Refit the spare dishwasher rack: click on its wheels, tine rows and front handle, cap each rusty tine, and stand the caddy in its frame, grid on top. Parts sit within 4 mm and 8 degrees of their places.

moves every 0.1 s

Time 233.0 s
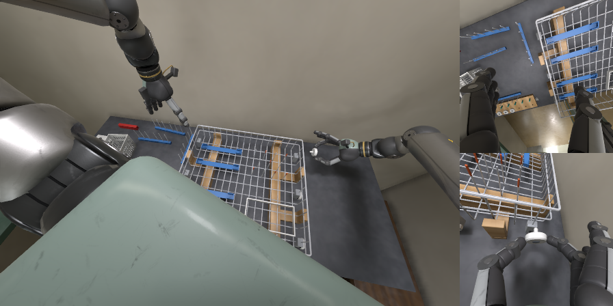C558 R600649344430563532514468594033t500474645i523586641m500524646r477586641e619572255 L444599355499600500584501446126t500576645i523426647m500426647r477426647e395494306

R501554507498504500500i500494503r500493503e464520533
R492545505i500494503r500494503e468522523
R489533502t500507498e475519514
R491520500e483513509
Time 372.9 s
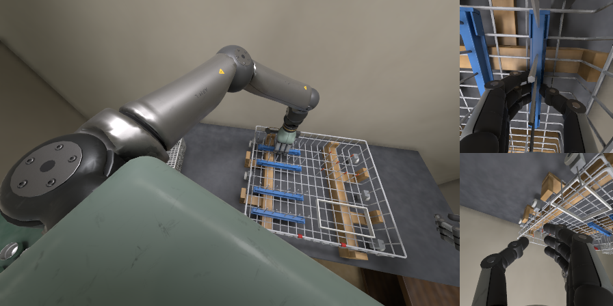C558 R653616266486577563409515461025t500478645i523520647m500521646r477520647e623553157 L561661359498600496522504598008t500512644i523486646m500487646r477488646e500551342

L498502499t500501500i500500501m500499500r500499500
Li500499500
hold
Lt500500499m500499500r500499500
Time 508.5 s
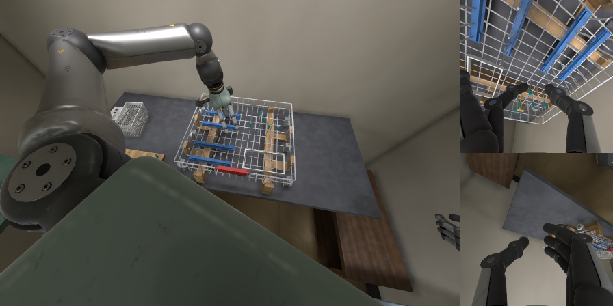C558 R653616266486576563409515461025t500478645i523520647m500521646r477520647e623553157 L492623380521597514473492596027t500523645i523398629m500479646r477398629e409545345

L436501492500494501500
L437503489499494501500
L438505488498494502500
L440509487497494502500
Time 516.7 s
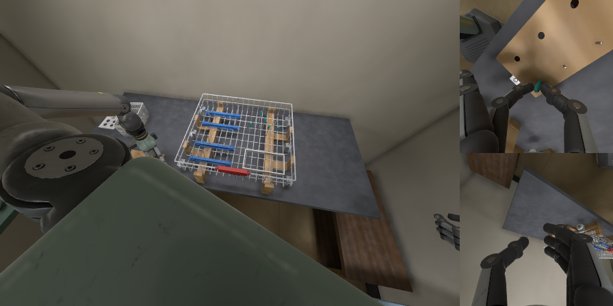C558 R653616266486577563409515461025t500478645i523520647m500521646r477520647e624553157 L401672355505599491444510582010t500516645i523400631m500489646r477398629e376550311

Lm500504500
Lm500505500
Lt500496499m500502499
Lt500493498i500500499m500506497r500502502
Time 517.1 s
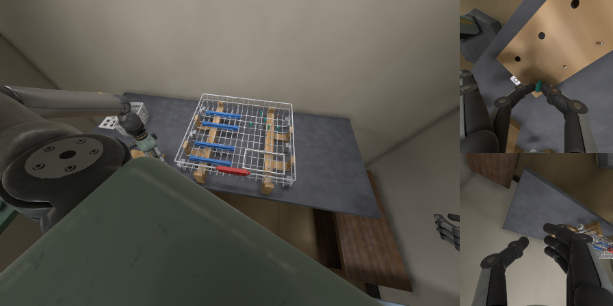C558 R653616266486577563409515461025t500478645i523520647m500521646r477520647e624553157 L401672355505599491444510582008t500517645i523399631m500491647r477398629e376550311

Lt500489496i500503503m500510494r500505504
Li500506505m500512494r500506505
Lt500490496i500507505r500506505
Li500507505r500506505
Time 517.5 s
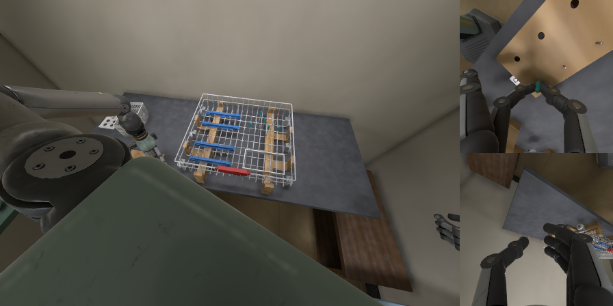C558 R653616266486577563409515461025t500478645i523520647m500521646r477520647e624553157 L401672355505599491443510582005t500515645i523406637m500492645r477404634e376550311

Lr500507505
Li500506504m500510496r500507504
Li500506504r500507504
L500498498r500507504
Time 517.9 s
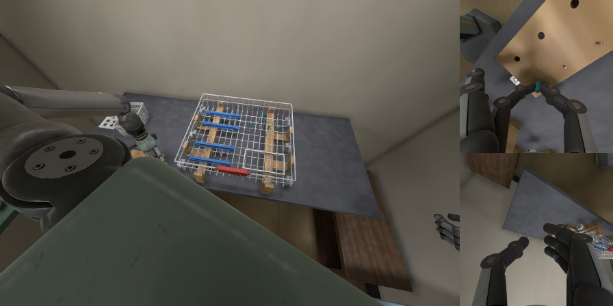C558 R653616266486577563409515461025t500478645i523520647m500521646r477520647e624553157 L401672355505599491444510582005t500515645i523413641m500492646r477412639e376550311

L500496498r500507504
L500493499
L500487499r500506503
L501481499m500511495r500505503
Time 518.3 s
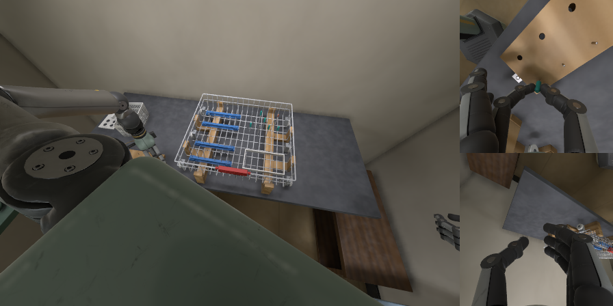C558 R653616266486577563409515461025t500478645i523520647m500521646r477520647e624553157 L401668355505599491444510582005t500514645i523415642m500492646r477419643e375549310

L505475499500501500500
L511468500500502500500e495498491
L521458501500504500500e496500492
L529450501500507500500
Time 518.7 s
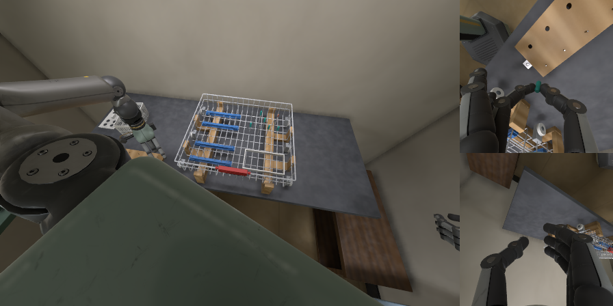C558 R653616266486577563409515461025t500478645i523520647m500521646r477520647e624553157 L409652356505600491448510585005t500514645i523415642m500492646r477421645e373548305

Re500500500 L536449500500508500500e503494507
Re500500499 L538454500500507500500e507491514
L531469499499505500500e508494515
L521485499499503500500e508498513
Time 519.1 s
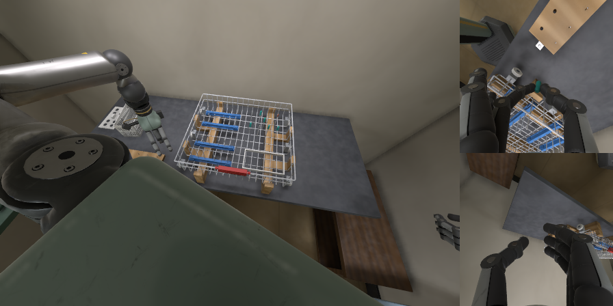C558 R653616266486577563409515461025t500478645i523520647m500521646r477520647e623553157 L422636356503600491456510589005t500514645i523415642m500492646r477421645e374545309

L517491500500503500500e508498512
L515493499500503500500
L516492500499502500500
Re501500500 L517491500500502500500e508497513
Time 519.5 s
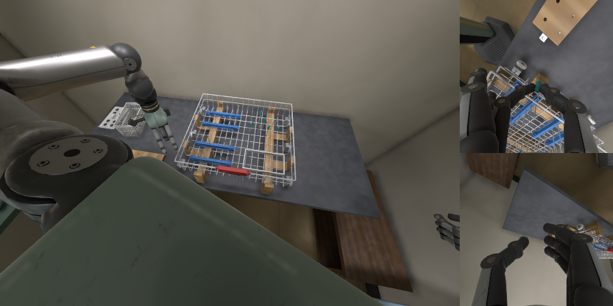C558 R653616266486577563409515461025t500478645i523520647m500521646r477520647e624553157 L430632356503600491459510591005t500514645i523415642m500492646r477421645e377545314

L516492500500502500500e508493511
L513495499e507496509
Re500501500 L510497499500501499500e505498507
Re500501500 L509497499500502499500e505499507
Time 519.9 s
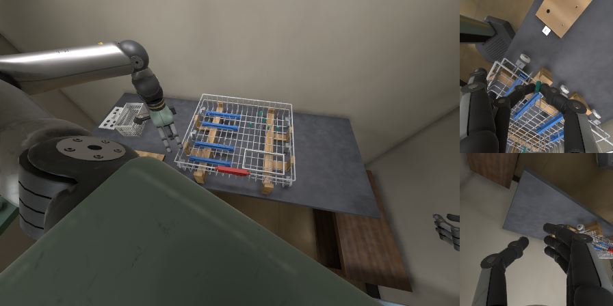C558 R653617266486576563409515461025t500478645i523520647m500521646r477520647e623554157 L436631356503599490461510592005t500514645i523415642m500492646r477421645e380544317

Re501500500 L509497500e506499508
L509498500500501500500e506500507
L509498499500501500500e506500507
Re501499500 L509497499500501500500e506499507
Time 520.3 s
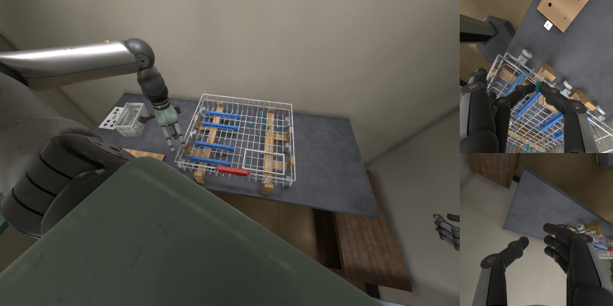C558 R653617266486576563409515461025t500478645i523520647m500521646r477520647e623554157 L440630357503599490463510592005t500514645i523415642m500492646r477421645e382543320

L509497500500501500500e507497508
L509497499500502500500e507494508
L510496499e506491507
L510497500e507486507
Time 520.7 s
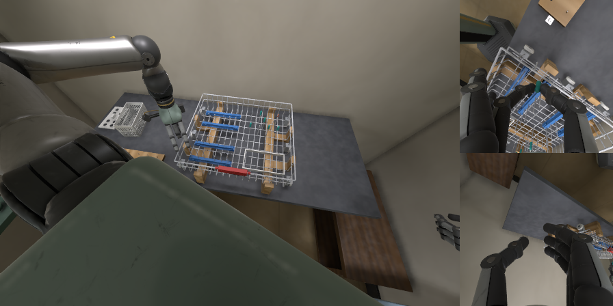C558 R653616266486577563409515461025t500478645i523520647m500521646r477520647e624553157 L445628357502599490465510593005t500514645i523415642m500492646r477421645e385540324

L509498500500501499500e510479507
L519496500500503499500e522463514
L534495501500505500500
L545496501500506500500
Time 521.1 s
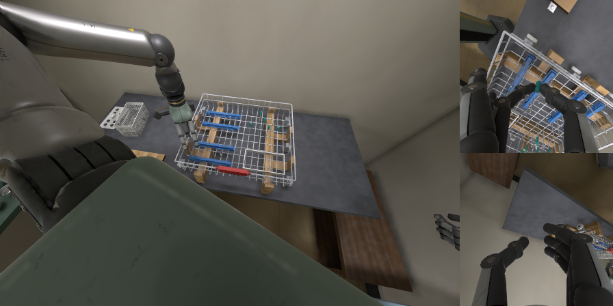C558 R653616266486577563409515461025t500478645i523520647m500521646r477520647e624553157 L456627358502599490470510595005t500514645i523415642m500492646r477421645e395525330

L550498501500506500500
L552498501500506499500
L542498501500505499500
L528498500500504499500
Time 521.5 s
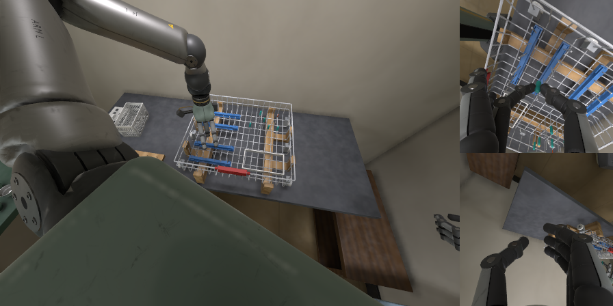C558 R653617266486577563409515461025t500478645i523520647m500521646r477520647e623553157 L476627358500599490478510597005t500514645i523415642m500492646r477421645e415515341

L513499500
hold
hold
hold
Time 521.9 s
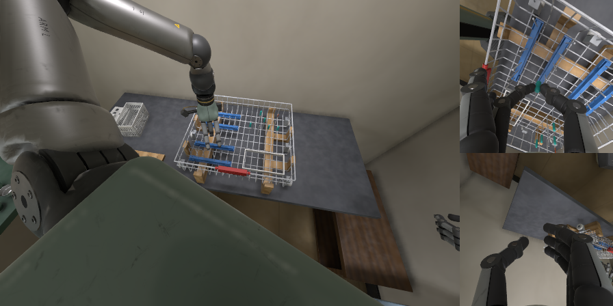C558 R653616266486576563409515461025t500478645i523520647m500521646r477520647e623553157 L479627358501599490479510597005t500514645i523415642m500492646r477421645e419514342

hold
hold
hold
L498499500
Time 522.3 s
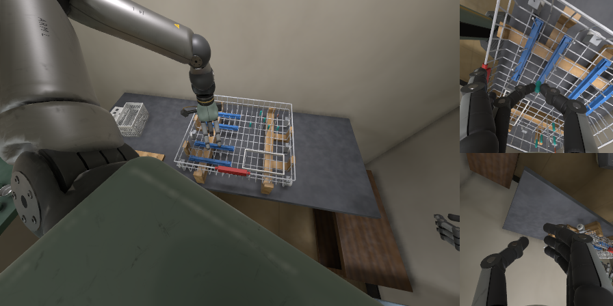C558 R653616266486577563409515461025t500478645i523520647m500521646r477520647e623553157 L479627358501599490479510597005t500514645i523415642m500492646r477421645e419514342

hold
hold
hold
hold
B506503500
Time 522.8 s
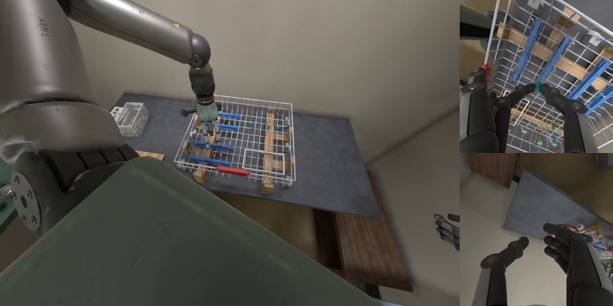C558 R653616266486576563409515461025t500478645i523520647m500521646r477520647e623553157 L479627358501599490479510597005t500514645i523415642m500492646r477421645e419514342

B517507500
B530513500
L499503505 B540517501
B547520501
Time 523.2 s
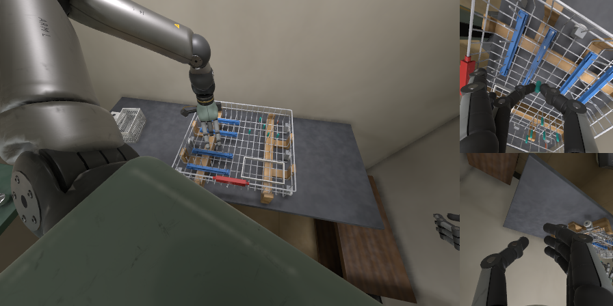C558 R653616267486576563409515461025t500478645i523520647m500521646r477520647e623553156 L479627359501600490479510597005t500514645i523415642m500492646r477421645e419514341

B550521501
B547520500
B541517500
B531513500
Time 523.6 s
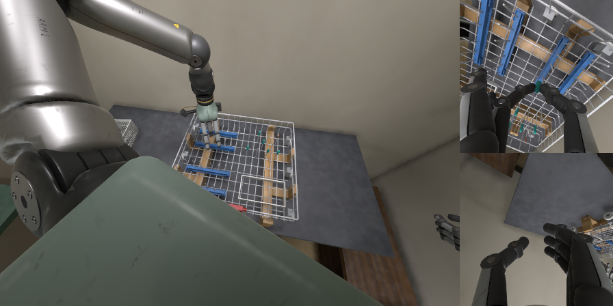C558 R652616265486577562409515461025t500478645i523520647m500521646r477520647e622553153 L478627357501599489479511597005t500514645i523415642m500492646r477421645e418514338

B520508501
B508503501
hold
hold
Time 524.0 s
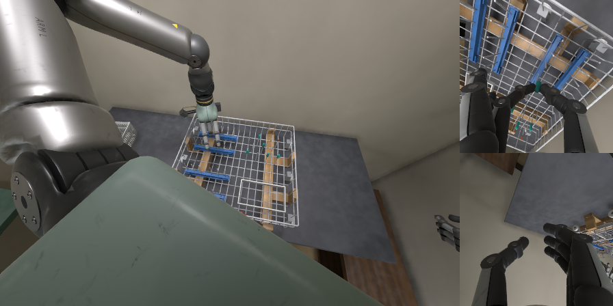C558 R652616265486576563409516461025t500478645i523520647m500521646r477520647e623553156 L478627358501599490479510597005t500514645i523415642m500492646r477421645e418514341

hold
hold
hold
hold
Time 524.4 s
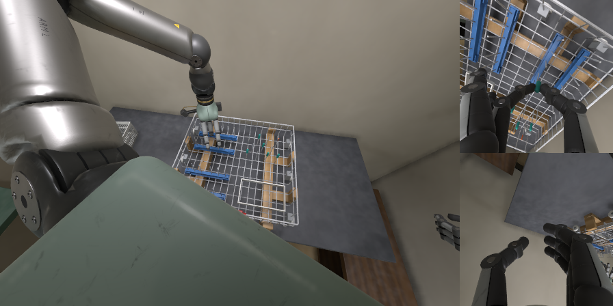C558 R653616266486577563409515461025t500478645i523520647m500521646r477520647e623553157 L479627358501599490479510597005t500514645i523415642m500492646r477421645e419514342

hold
hold
hold
hold
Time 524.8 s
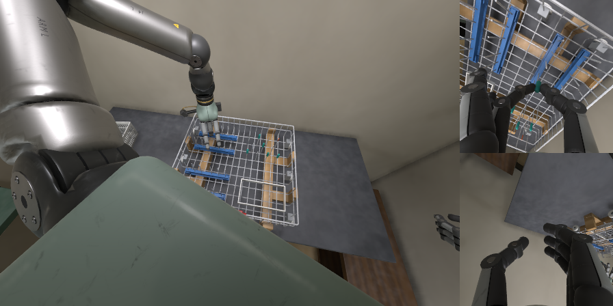C558 R653616266486576563409515461025t500478645i523520647m500521646r477520647e623553157 L479627358501599490479510597005t500514645i523415642m500492646r477421645e419514342

Le506494500
Le510488498
Le510486497
L496489497502500494500
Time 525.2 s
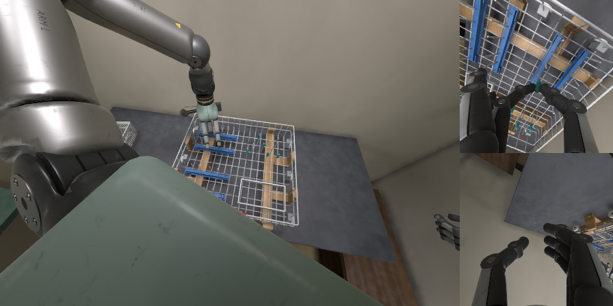C558 R653616266486577563409515461025t500478645i523520647m500521646r477520647e623553157 L478626358502599490479510597005t500514645i523415642m500492646r477421645e421510341

L493475495504500487500
L492473494504500486500e448509474
L494480496504500489500e463511480
L497484498503500491500
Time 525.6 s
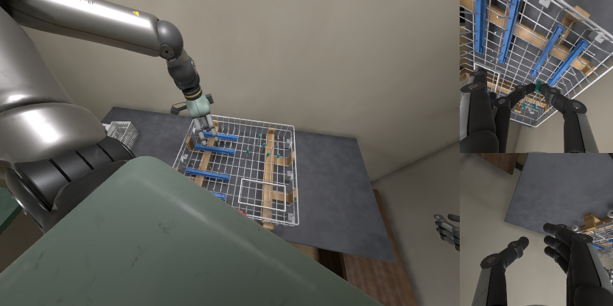C558 R653616266486576563409516461025t500478645i523520647m500521646r477520647e624553157 L477616357521598496481508598005t500514645i523415642m500492646r477421645e402513331

L498485499502500492500
L498484498503500493500
L497484497503500493500
L495484496503500492500
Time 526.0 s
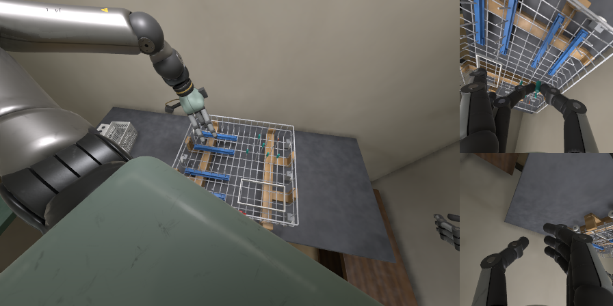C558 R653617266486577563409515461025t500478645i523520647m500521646r477520647e623553157 L476610356532595500481506598005t500514645i523415642m500492646r477421645e389523324

L497484496503500491500
L505483500504501490500e485523488
L513481504505501489500
L516481505505500488500
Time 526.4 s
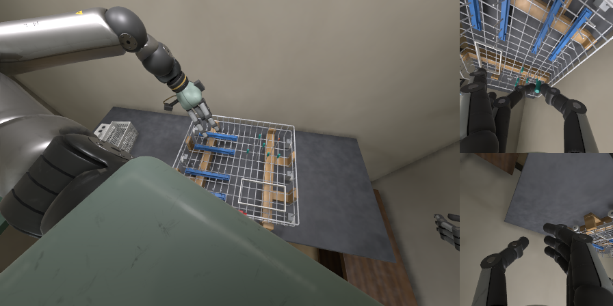C558 R653616266486577563409515461025t500478645i523520647m500521646r477520647e624553157 L481602357547588506483503598005t500514645i523415642m500492646r477421645e382533318

L520486506505500487500
L533503511507502487500
L543520516508502487500
L541526516505502492500e520574531
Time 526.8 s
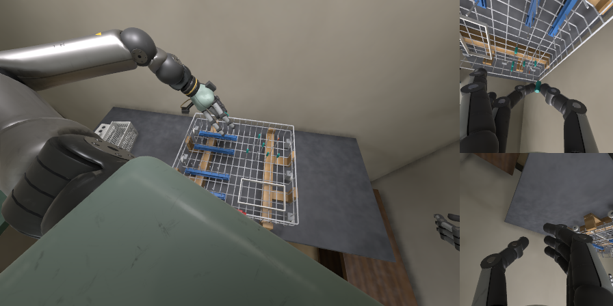C558 R653616266486576563409515461025t500478645i523520647m500521646r477520647e624553158 L496606363562578512485497599005t500514645i523415642m500492646r477421645e382544321

L537524513504503497500
L536522509504503500500e533555526
L538526506502503504500e547550530
L542525505501505508500e560542534
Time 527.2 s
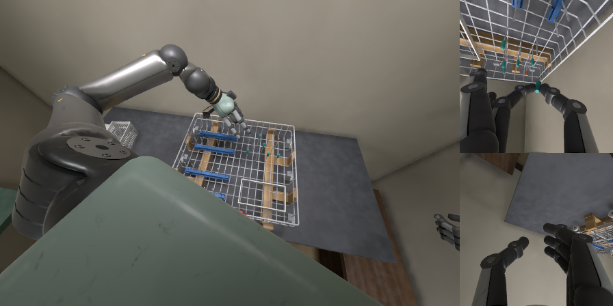C558 R653616266486577563409515461025t500478645i523520647m500521646r477520647e624553157 L513617367561579511491493599005t500514645i523415642m500492646r477421645e398570334

L546525504500506512500e572525538
L545523502499507516500e577511536
L544520499498507518500e580495533
L541516494496507519500e577473529
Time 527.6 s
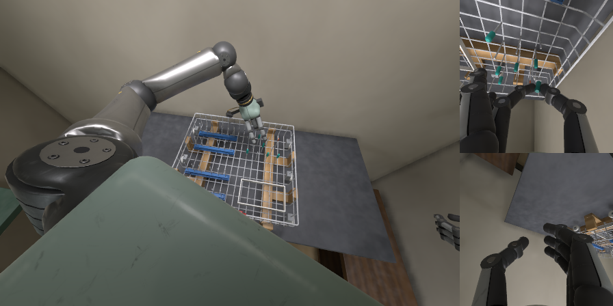C558 R653616266486577563409515461025t500478645i523520647m500521646r477520647e623553156 L532628367541591502504496600005t500514645i523415642m500492646r477421645e430576348

L538512492496507519500e575457523
L536510492496507519500e579452514
L534510492496507519500e583454503
L532509491496507519500e587458491
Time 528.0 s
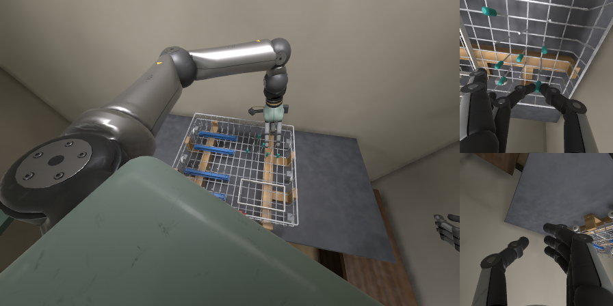C558 R653616266486577563409515461025t500478645i523520647m500521646r477520647e623553157 L548633363512599492515506599005t500514645i523415642m500492646r477421645e463557355

L530509491496506518500e588465479
L523508495498504511500e564478478
L515507498499502504500e537491482
L505505500e517497493
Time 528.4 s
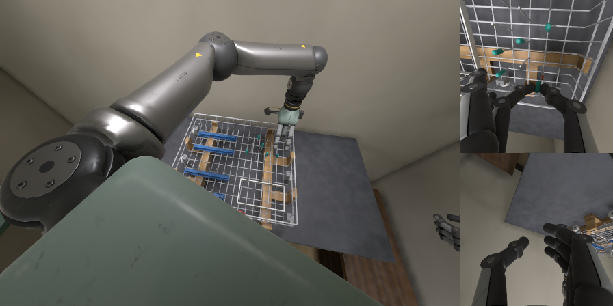C558 R652617266486576563409515461025t500478645i523520647m500521646r477520647e622553157 L556636361497599488519512597005t500514645i523415642m500492646r477421645e490547347

hold
hold
hold
hold
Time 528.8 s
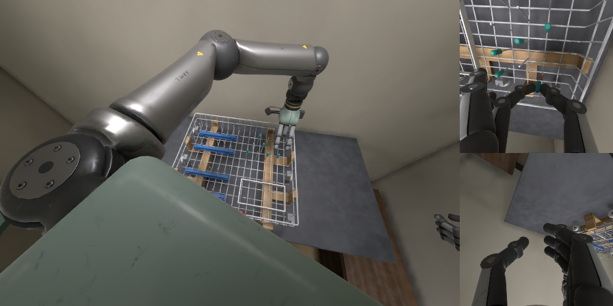C558 R652616266486577563409515461025t500478645i523520647m500521646r477520647e623553156 L557636361498599489519512597005t500514645i523415642m500492646r477421645e491546347

hold
L498502500
L498505502500500499500
L498506502500500498500e500500501
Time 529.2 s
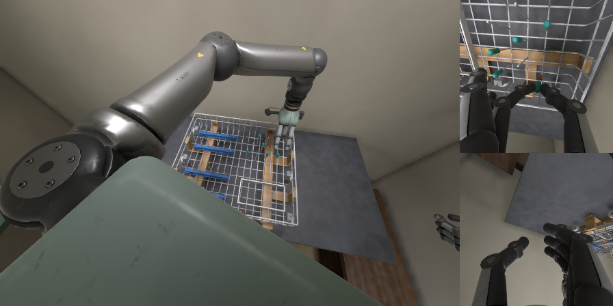C558 R652616266486576563409515461025t500478645i523520647m500521646r477520647e622553157 L557638362499599489519511597005t500514645i523415642m500492646r477421645e491547347

L497506502500500498500e499497501
hold
hold
L499499499
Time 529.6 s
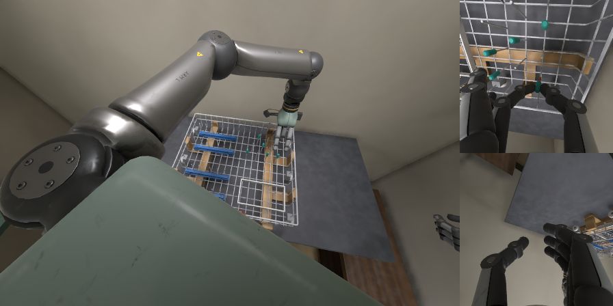C558 R652617266486577563409515461025t500478645i523520647m500521646r477520647e622553157 L557640362500599489519511597005t500514645i523415642m500492646r477421645e490546347

hold
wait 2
L498499500
L498500501
L498502501e505497496
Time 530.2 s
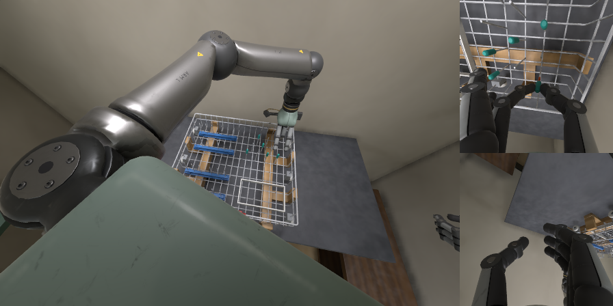C558 R652617266486577563409515461025t500478645i523520647m500521646r477520647e622553157 L557640363500599489519511597005t500514645i523415642m500492646r477421645e490546347

L498504500499500500500e506495497
L498504499
L498504499
L498504499e504500498
